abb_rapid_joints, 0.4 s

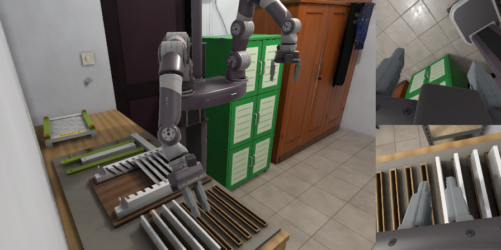R joints 39 45 40 61 -93 -24 -119, 560 -472 125, 64 0 -77, 0 -100 0, 24. L joints 5 4 -6 133 0 49 -50, 328 209 354, 0 0 -100, -71 -70 0, 94. Torso joints 848. Base. Camera 948 -782 592, -75 53 -39, 58 81 -2
T_ROB_R: MoveAbsJ [38.6,45.3,39.7,60.7,-92.7,-23.8,-118.6], vmax, fine, tool0;
T_ROB_R: g_MoveTo 24.1;
T_ROB_L: MoveAbsJ [4.8,4.1,-6.3,133.4,0.2,48.8,-50.2], vmax, fine, tool0;
T_ROB_L: g_MoveTo 94.0;
Set_torso [848.1];
Set_base [0.0,0.0,0.0];

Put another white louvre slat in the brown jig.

T_ROB_R: MoveAbsJ [38.6,46.4,40.2,59.3,-91.9,-23.7,-119.4], vmax, fine, tool0;
T_ROB_L: MoveAbsJ [4.7,4.2,-6.3,133.3,0.2,48.9,-50.2], vmax, fine, tool0;
